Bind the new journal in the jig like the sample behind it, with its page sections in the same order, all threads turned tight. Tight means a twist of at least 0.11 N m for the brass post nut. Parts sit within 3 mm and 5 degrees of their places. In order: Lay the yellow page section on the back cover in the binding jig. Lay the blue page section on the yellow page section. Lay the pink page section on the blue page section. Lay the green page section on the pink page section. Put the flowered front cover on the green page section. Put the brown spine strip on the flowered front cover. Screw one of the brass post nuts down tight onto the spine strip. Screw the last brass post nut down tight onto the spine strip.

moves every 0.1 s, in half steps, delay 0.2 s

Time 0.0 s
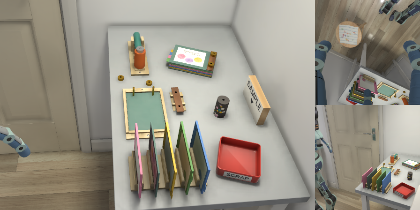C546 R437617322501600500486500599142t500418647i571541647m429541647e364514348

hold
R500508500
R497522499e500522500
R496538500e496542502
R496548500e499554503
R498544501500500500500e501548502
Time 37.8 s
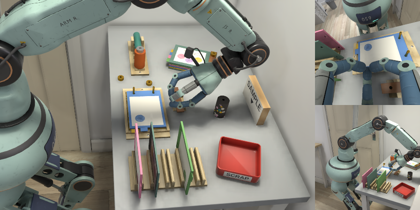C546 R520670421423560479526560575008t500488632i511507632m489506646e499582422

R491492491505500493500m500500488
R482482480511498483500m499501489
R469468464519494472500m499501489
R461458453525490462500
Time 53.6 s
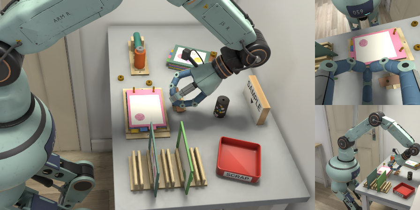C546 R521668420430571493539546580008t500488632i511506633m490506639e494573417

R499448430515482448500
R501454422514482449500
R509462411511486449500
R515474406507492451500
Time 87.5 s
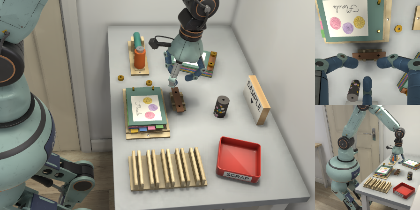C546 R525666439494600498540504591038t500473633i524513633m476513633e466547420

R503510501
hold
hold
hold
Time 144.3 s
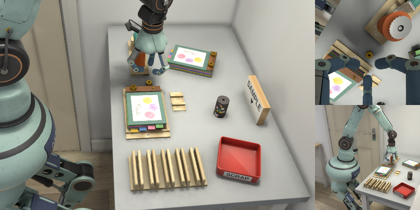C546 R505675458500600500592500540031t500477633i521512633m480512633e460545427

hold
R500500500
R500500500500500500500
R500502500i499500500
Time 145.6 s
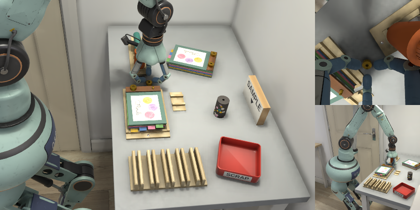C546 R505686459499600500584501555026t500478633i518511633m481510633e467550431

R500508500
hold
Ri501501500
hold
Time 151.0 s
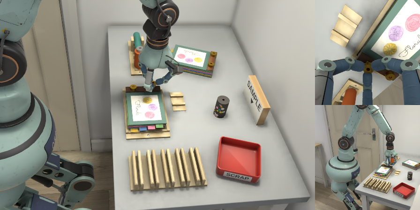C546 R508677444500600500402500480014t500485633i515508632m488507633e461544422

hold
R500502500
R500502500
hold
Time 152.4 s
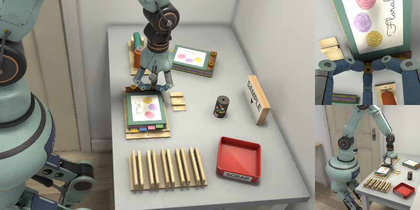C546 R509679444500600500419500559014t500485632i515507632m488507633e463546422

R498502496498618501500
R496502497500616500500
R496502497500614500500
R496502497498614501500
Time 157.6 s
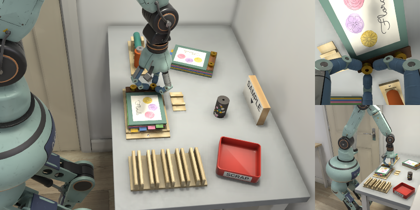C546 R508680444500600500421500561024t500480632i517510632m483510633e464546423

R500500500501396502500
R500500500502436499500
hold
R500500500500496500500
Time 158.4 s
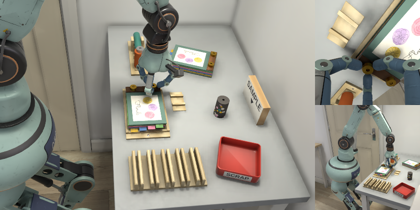C546 R508680444499600500403499474024t500480632i517510632m483510633e464546423

R501500497500512500500i496498500m504497500
R500500500500518500500t500499500i501500500m504498500
R500500500500554500500t500498500m502499500
R500500500499590498500t500502499i497498498m502499498
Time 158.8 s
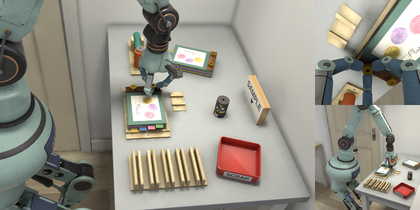C546 R508680444499600500402499479017t500484633i515509633m486508632e464546423

R502500499497606499500t500505497i493496496m504497496
R499500498498608501500t500507496i491496495m505496495
R499500498500608500500i493497496m505496496
R500500500500610500500t500505497
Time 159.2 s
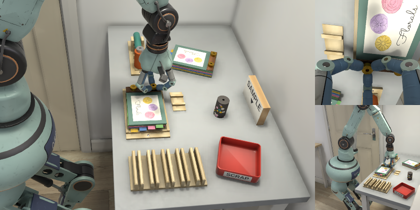C546 R508680444500600500404500528016t500483633i515508632m488508632e464546423

R500500500498610501500
R499500498498610501500
R499500498499608498500i494496497m505495497
R499500498499610498500
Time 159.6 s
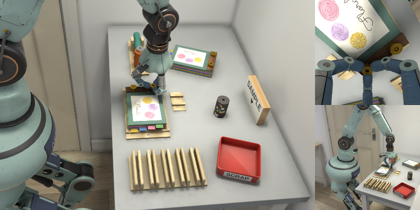C546 R508680444499600500466500594014t500485632i513507632m488508631e464546423

R499500498500610500500
R499500498500610500500
R497500499498608501500
R497500499498608501500
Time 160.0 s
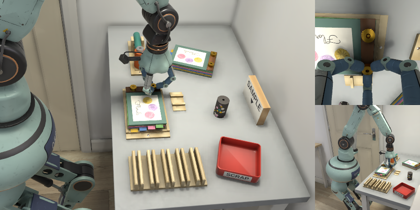C546 R508680444500600500546500589014t500485632i513507632m487507632e464546423

R497500499500610500500
R497500499500608500500
R497500499500608500500
R498500501498610501500
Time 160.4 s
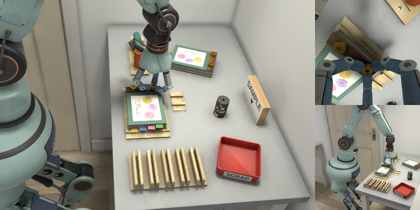C546 R508680444500600500597500526014t500485632i513507632m487507632e464546423

R498500501498610501500
R498500501499610498500
R498500501499610498500
R496500502500608500500
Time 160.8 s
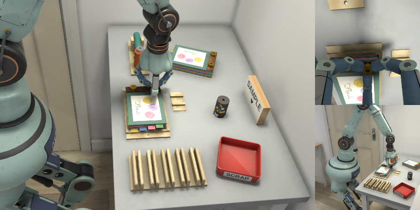C546 R508680443499600500584501446014t500485632i513507632m487507632e464546423

R498500501498608501500
R498500501498610501500
R499500503500610500500
R499500503499608498500t500504498i494495495m505494495
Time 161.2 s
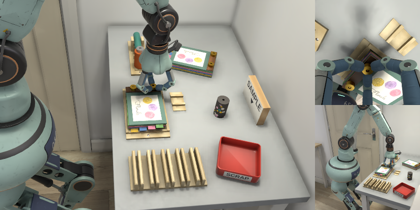C546 R508680443500600500517500402014t500485632i513507632m488507632e464546423

R499500503497610499500
R501500502498602501500
R501500502500562500500
R501500502500522500500m504495497
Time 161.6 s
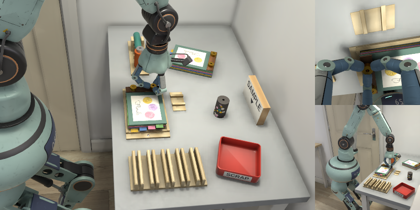C546 R508680444500600500438500421014t500484632i514507632m488507631e464546423

hold
hold
R500500500500496500500t500502499i497498498m502498498
R500500500500486500500t500499500i499500500m501500500
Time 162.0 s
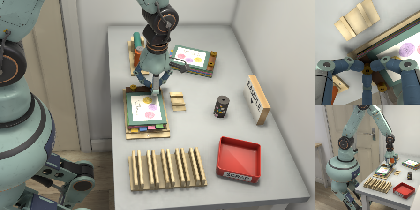C546 R508680444499600500419500442014t500484632i514507632m488506631e464546423

R501500502500448500500t500498500i502501500m498501500
R501500502500410500500t500496500i503502500m497502500
R500500500502394499500
R500500500502390499500t500498500
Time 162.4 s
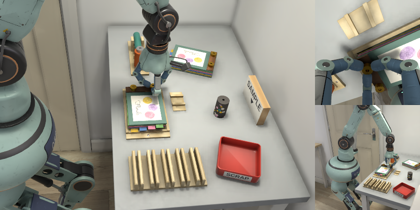C546 R508680444499600500425500434016t500483633i514508632m487507632e464546423

R499500498500390500500m498501500
R500500500501388502500
R500500500501390502500i501501500
R500500500502392499500m499501501
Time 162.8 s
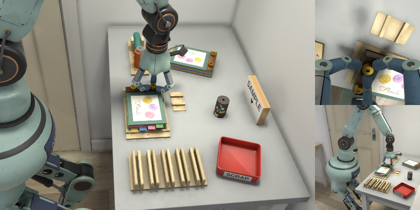C546 R508680444500600500506500400022t500480632i517509632m484509632e464546423

R500500500502392499500
R499500498501390502500
R499500498501390502500
R500500500500392500500
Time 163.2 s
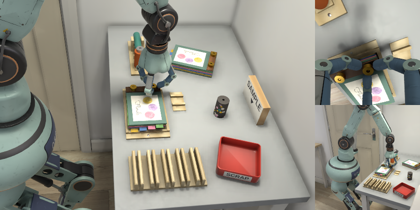C546 R508680444500600500578500437024t500480632i518510632m483509632e464546423

R500500500502390499500
R500500500503390501500
R502500499500392500500
R502500499500390500500
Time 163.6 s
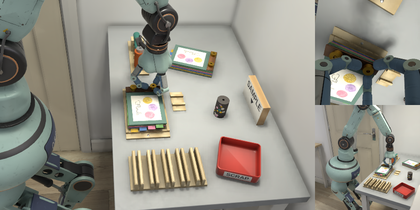C546 R508680444500600500599500517024t500480632i518510632m483510633e464546423

R500500500500390500500
R500500500500392500500
R501500502501390502500
R501500502501390502500
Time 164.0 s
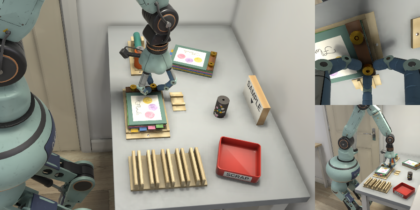C546 R508680443500600500554500584024t500480632i518510632m483510633e464546423

R500500500502390499500
R500500500502388499500
R500500500500390500500
R500500500500390500500
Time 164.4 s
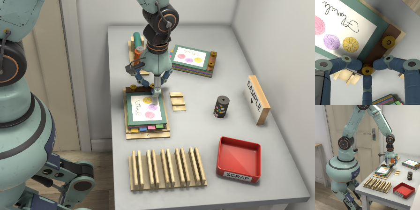C546 R508680444500600500473500596024t500480632i518510632m483510633e464546423

R500500500503388501500
R500500500503390501500
R500500500500392500500
R498500501500396500500
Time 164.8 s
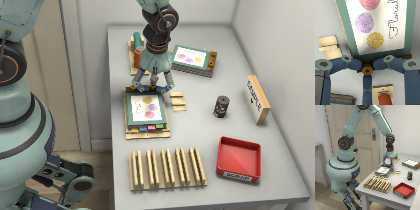C546 R508680444500600500415500553024t500480632i518510632m483510633e464546423

R498500501500436500500
R500500500502478499500
hold
hold
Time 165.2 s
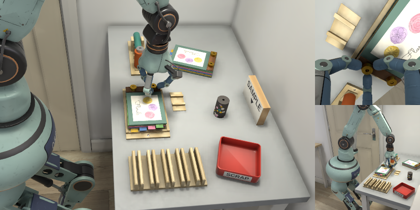C546 R508680444499600500403499478024t500480632i518510632m483510633e464546423

R500500500500506500500t500505500i496498500m504498500
R502500499498510501500
R502500499498512501500t500505500i496498500m505498500
R500500500500520500500t500499500i496498500m505498500
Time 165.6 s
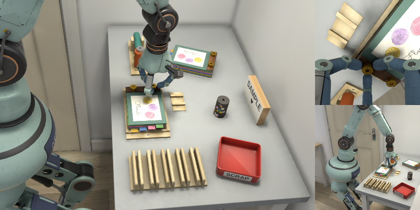C546 R508680444500600500403500477022t500481632i517510632m483509633e464546423

R500500500500554500500t500499500i499500500m501499500
R500500500499588498500t500502498i497499498m503498497
R502500499499604498500t500505497i495497496m505496495
R502500499500610500500t500506496i493497495m506495494
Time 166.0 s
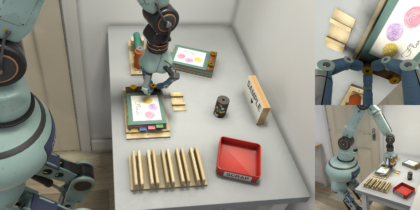C546 R508680444499600500400499500016t500483633i514508633m487508634e464546423

R500500500498610501500m506495496
R500500500498610501500t500505497m505495496
R500498500500608500500t500504498
R499498498500610500500i495497497
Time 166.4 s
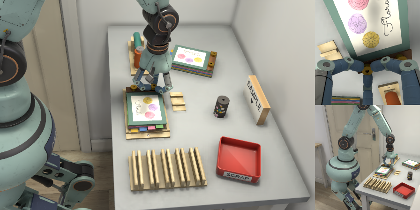C546 R508680444500600500431500573014t500484632i513507632m488508632e464546423

R499500498498610501500
R500500500498610501500
R500498500499608498500
R499498498499610498500
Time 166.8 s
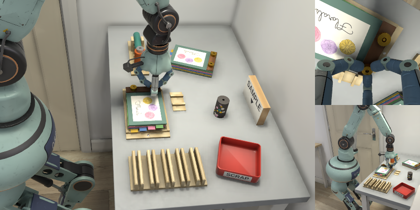C546 R508680443499600500508500600014t500484632i513507632m487507632e464546423

R497500499498610501500
R498500501498608501500
R498500501500608500500
R497498499500610500500
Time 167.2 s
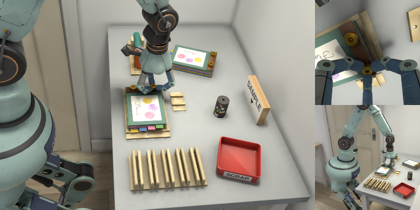C546 R508680443500600500579500561014t500484632i513507632m487508632e464546423

R497498499500610500500
R498500501499610498500
R498500501497610499500
R498500501498612501500
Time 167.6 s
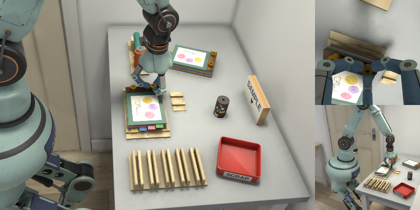C546 R508680443499600500599501484014t500485632i513507632m487508632e464546423

R498500501500608500500
R498498501500610500500
R498498501499608498500
R498500501497608499500
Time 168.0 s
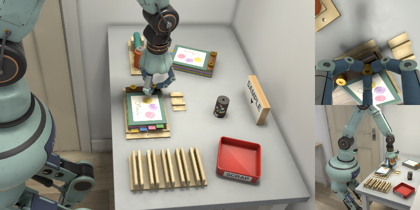C546 R508680443499600500553500415014t500485632i513507632m487508632e464546423

R498500501498606501500
R501498502500608500500
R501498502499608498500
R501498502497602499500
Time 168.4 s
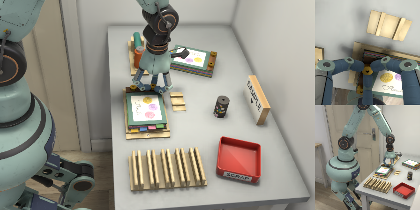C546 R508680443499600500474500403014t500485632i513507632m487508632e464546423

R500498500498562501500i494496496m505494496
R500500500500524500500
hold
hold
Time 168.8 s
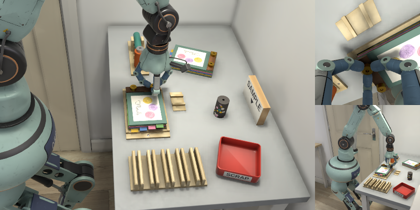C546 R508680444499600500419499441014t500485632i513507632m487507632e464546423

R501498502500496500500t500503498i496498497m504496497
R501498502500486500500t500501499i498499499m501499499
R498496501500450500500t500499500i501500500m499501500
R498496501500410500500t500497500i503501500m497502500
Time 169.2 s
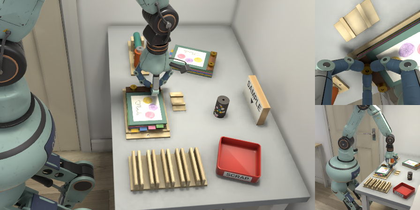C546 R508680444500600500419500442014t500484632i513507632m487507632e464546423

R500496500500392500500t500497500
R500498500503390501500
R500500500503390501500i501501500m498501500
R500500500500392500500
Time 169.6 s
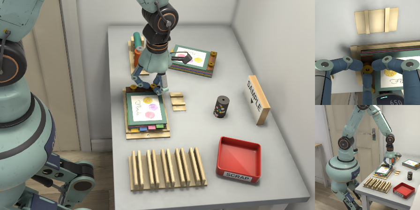C546 R508680444500600500463500407020t500481632i516508632m485508632e463546423

R500500500500388500500i501501500
R499500498501388502500
R499502498503388501500t500499500m500501500
R500500500502390499500
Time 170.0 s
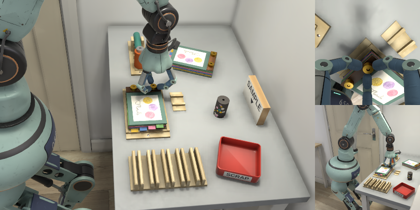C546 R508680444500600500545500410022t500481632i517509632m483509632e463546423

R500500500500392500500
R500500500500390500500
R502500499501390502500
R502500499501390502500
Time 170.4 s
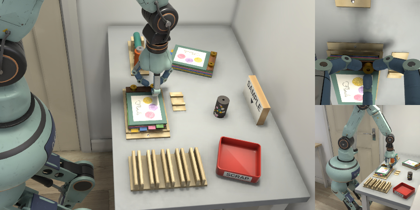C546 R508680444500600500597500474024t500480632i517510632m483510632e463546423

R500500500502390499500
R500500500502390499500
R500500500500388500500
R500500500501388502500
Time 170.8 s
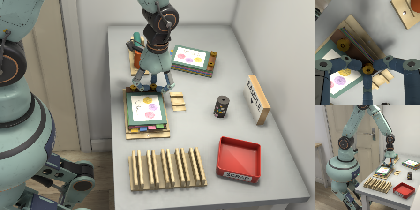C546 R508680443500600500584500554024t500480632i517510632m483510632e463546422

R500500500501392502500
R500500500502392499500
R501500502502392499500
R500500500500390500500
